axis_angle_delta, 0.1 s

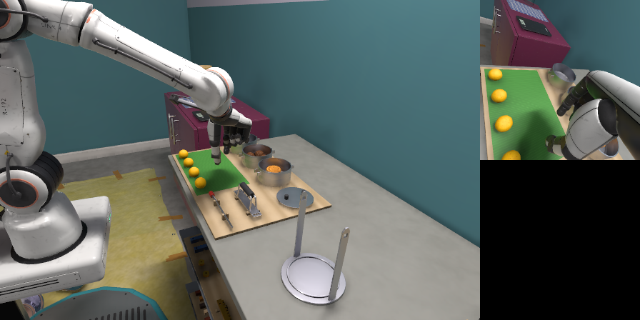R 551 119 105, -4 12 -99, 64 77 7, 25, tips 21 34 177, 21 100 178, 9 61 105, -14 57 93, -31 55 84. Base. Camera 348 -704 508, 27 85 -45, 95 -30 0

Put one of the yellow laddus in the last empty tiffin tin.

position: -4.8 -1.8 -0.7; rotation: 0.54 0.84 0.04 8.7; gripper: 2.5; thumb: 0.0 0.0 0.0; index: 0.0 -0.1 0.0; middle: 0.0 0.0 0.0; ring: 0.0 0.1 0.0; little: 0.1 0.0 -0.1
